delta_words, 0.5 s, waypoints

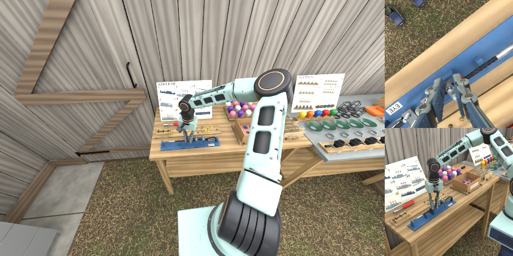R -24 645 511, 0 100 1, -96 0 28, 18. Base. Camera 725, 0 73 69, 100 0 0

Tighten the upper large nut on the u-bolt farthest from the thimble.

R right 9 away 2 ccw 62
